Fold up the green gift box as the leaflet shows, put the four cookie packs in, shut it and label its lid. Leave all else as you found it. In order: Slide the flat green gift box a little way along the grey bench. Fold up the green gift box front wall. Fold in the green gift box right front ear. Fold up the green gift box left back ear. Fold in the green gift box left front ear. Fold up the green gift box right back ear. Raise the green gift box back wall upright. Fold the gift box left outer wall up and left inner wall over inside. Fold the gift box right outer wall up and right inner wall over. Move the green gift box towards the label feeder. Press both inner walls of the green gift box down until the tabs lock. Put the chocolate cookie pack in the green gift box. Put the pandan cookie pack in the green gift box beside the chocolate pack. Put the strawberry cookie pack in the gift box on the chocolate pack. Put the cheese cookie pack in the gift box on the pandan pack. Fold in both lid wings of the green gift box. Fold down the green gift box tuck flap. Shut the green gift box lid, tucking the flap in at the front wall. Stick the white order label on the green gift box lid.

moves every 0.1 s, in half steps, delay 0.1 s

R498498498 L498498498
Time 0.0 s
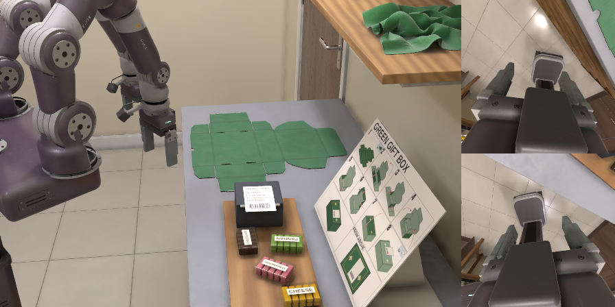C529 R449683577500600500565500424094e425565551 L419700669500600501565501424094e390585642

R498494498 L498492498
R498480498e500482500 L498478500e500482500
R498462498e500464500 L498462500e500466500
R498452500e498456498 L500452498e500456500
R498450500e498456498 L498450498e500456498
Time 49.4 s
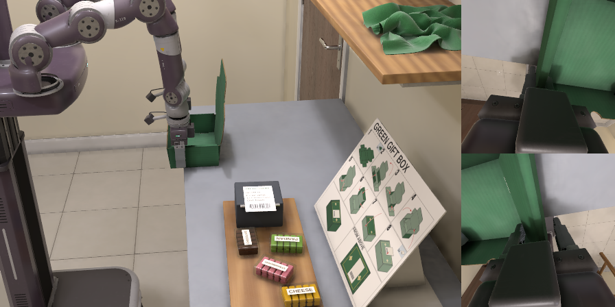C529 R454722640499600506506506400060e439596632 L449724695500600500507500400013e432599696

R497508490490500499500
R497510488488500499478
R498504492
R498496494498500498481
R498494496
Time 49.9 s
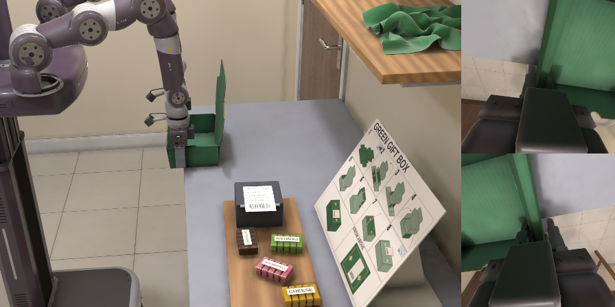C529 R454723638500600500507501400025e439597634 L449724695500600500506500400013e432599696

R498494496498500500490
R498494496498500500490
R498494498500500500492
R498496500500500500493
R500496500500500500493
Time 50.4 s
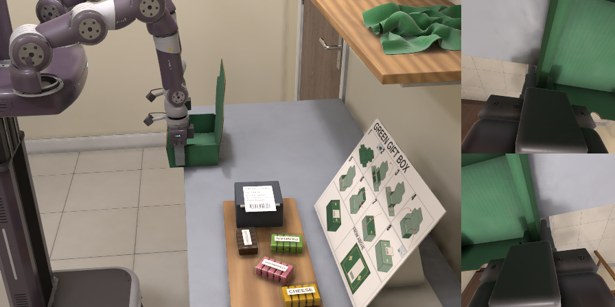C529 R454722637500600500507500400013e439596633 L449724695500600500506500400013e432599696

R500496500500500500493
hold
hold
R498500502502502500506
R498504502
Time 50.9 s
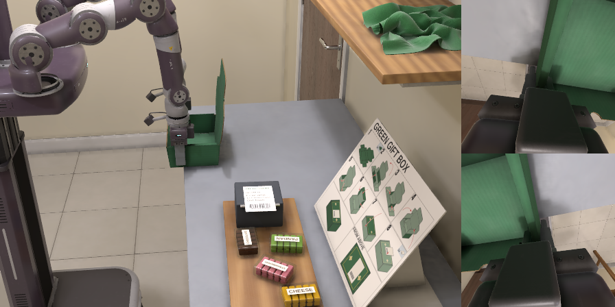C529 R455722637500600499507499400013e439596633 L449724695500600500507500400013e432599696

R498506500
R498508500
R498510500500500500500
R498516500
hold
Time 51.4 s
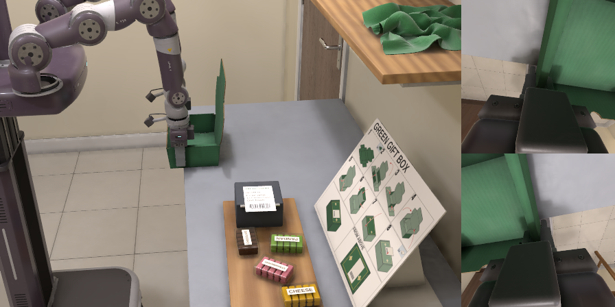C529 R455723637500600500507500400014e440597633 L449724695500600500507500400013e432599696

R496514502500502500506
hold
hold
hold
R496506500
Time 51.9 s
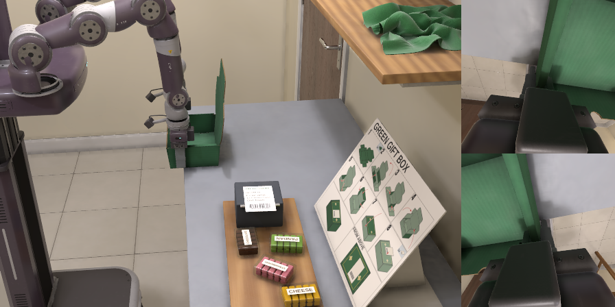C529 R455724637501600500506500400013e440598633 L449724695500600500507500400013e432599696

hold
hold
R496500500 L498496500500500500506
R496494500 L498494500
R496492500 L500494500
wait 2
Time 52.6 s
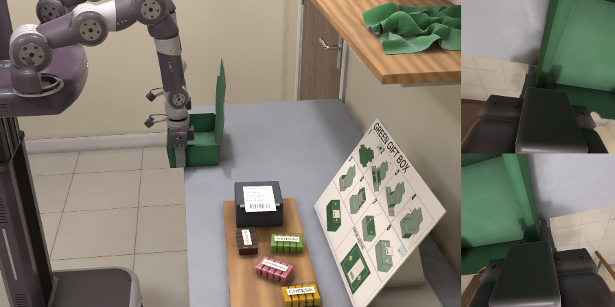C529 R455724637500600500506500400013e440597633 L449724695500600500507500400013e432598696

L498498500
hold
hold
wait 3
L498500502
hold
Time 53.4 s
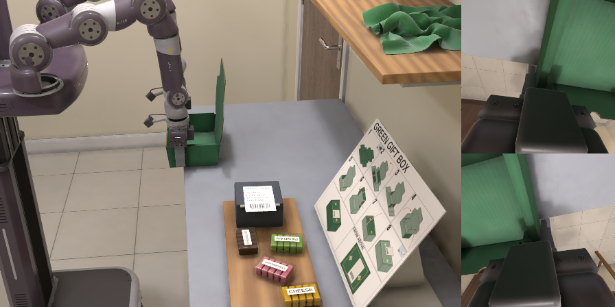C529 R454724637500600500506500400013e440597633 L449723695500600500507500400013e432598696

hold
hold
R498498500 L498498500 B500497501
B501490506
B502479512
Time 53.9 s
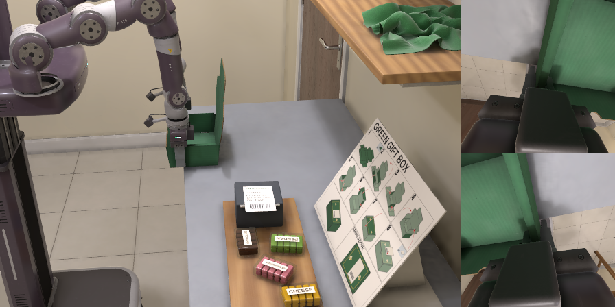C529 R454724637500600500506500400013e440597633 L449724695500600500507500400013e432598696

B504468518
B505458523
B506451528
B507444532
B508439535
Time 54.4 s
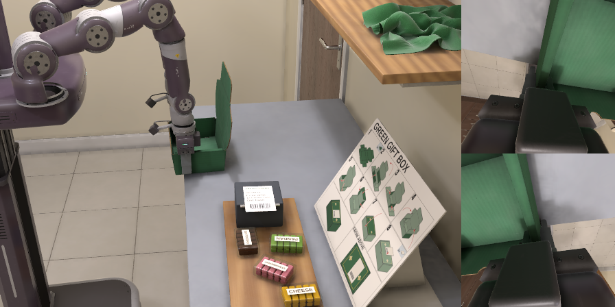C529 R461724625500600500515500401013e445597621 L450724682500600500515500401013e433598683

B508435537
R500498498 B508435537
B508437536
B508440535
B507444532
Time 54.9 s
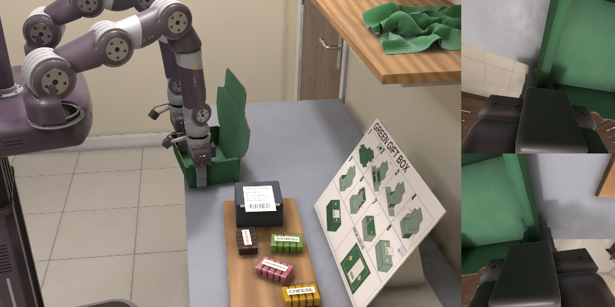C529 R473724607500600500529500404013e458597602 L455723662500600500529500404013e437598661

B506451528
R496496502500500500500 B505459524
B504468518
B502478512
B501490506
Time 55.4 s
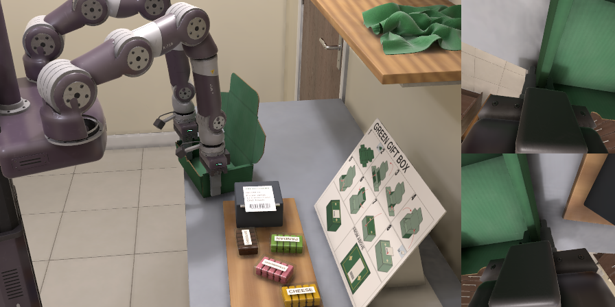C529 R482724596500600500537500407013e468597589 L459723649500600500538500407013e441598646

hold
hold
R498498502
hold
hold
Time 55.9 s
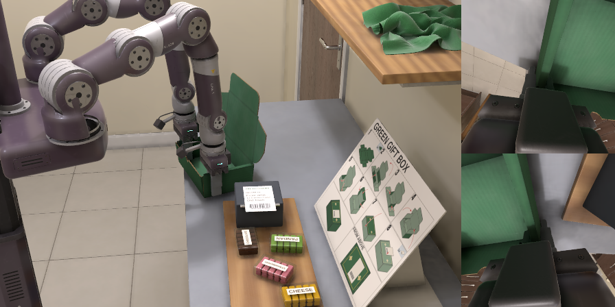C529 R482723596500600500538500408013e470597587 L459724649500600500538500408013e442598644

hold
hold
hold
R498502500 L498502500
R498506500500500500510 L498506500500500500510
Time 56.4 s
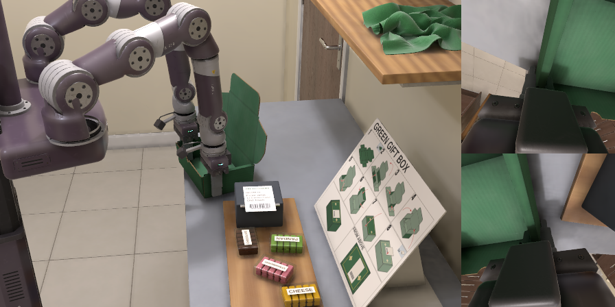C529 R482724596500600500538500408013e470597587 L459724649500600500538500408013e442598644

hold
R498500498500500500504 L498502500500500500512
hold
R498492500 L498492500
R500458498 L502458498
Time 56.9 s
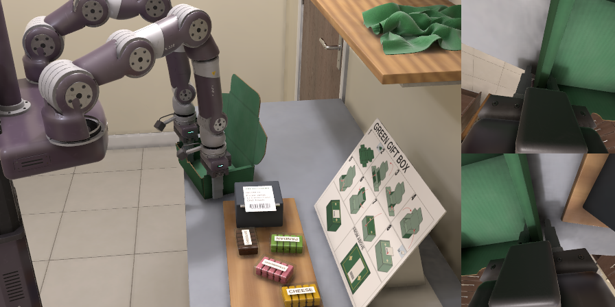C529 R482724596500600500538500408027e470598587 L459724649499600500538500408027e442599644

R502422498 L506420500500498500500
R516408503 L518406507
R534418506500498500500 L531418516
R548456503 L538458530500500500500
R552498499 L536498538
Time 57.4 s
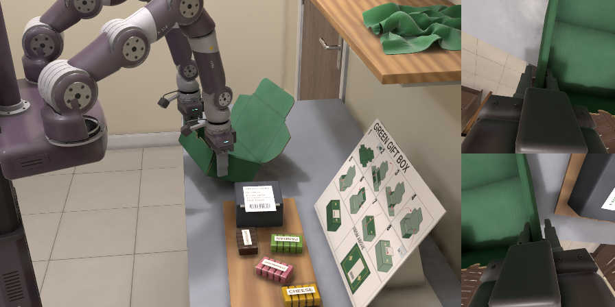C529 R489705597500600501539500408028e467583582 L465705652500600500539500408028e437584645

R536522498 L522520527
R516526495 L505526514
R505518490 L494520508
R501510490 L490514505
R499508490500502500506 L490508507500500500506
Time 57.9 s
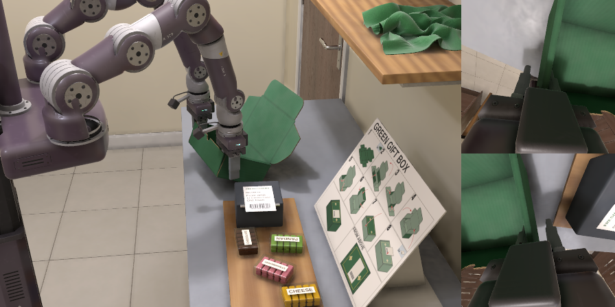C529 R494710598501600500539500408031e469588583 L469710655500600500540500408031e440590646

R501498488 L492500508
R505464484 L491466514500502502500
R510432469500500502537 L487428523500506500508
R521436421 L478414535500528500500
R529460381500494500505 L476416539500552500510
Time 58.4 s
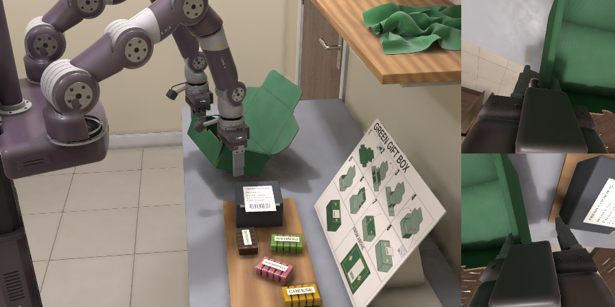C529 R496702594501600500540500408077e468582580 L469701658500600500536500407038e437584647

R498500498500500500500 L498498498500500500500
R504496502500500500505
R502498498500500500500 L500498504
hold
L494498498498502498496
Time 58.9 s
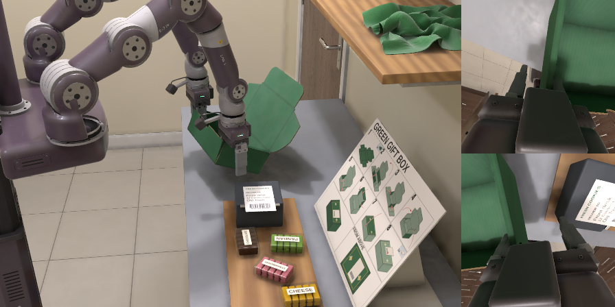C529 R496700593500600501539500408084e468580577 L469699658500600501535501406044e435581647

hold
L496498500500500500496
L498498502500500500500
L498498502500502500496
hold
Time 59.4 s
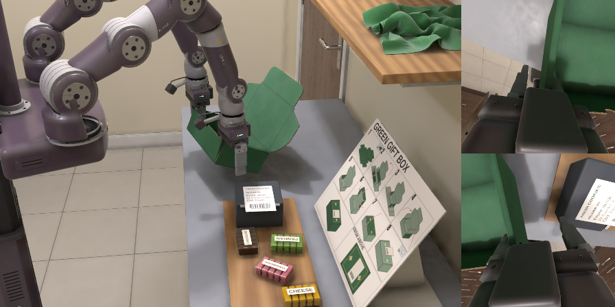C529 R496700593501600501539500408085e468579577 L469699658500600501535501406038e435581646

R498502496500500500496 L494500500
R492516494 L488516497
R485536489 L482534495
R483544489 L480542495
R481546489 L478544495498500498503
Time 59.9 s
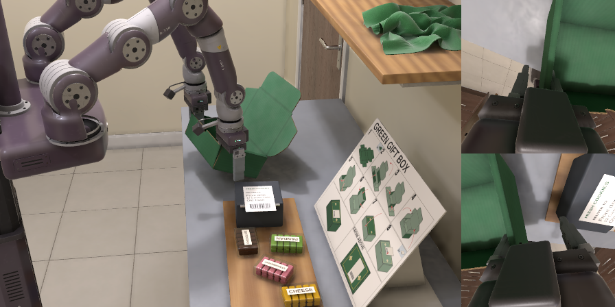C529 R494705592501600500539500408085e469582578 L467704657500600501535501406038e436583647

R477552489 L478540495
R473562484 L484534493
R506502500502500500510 L506492500500500500500
hold
hold
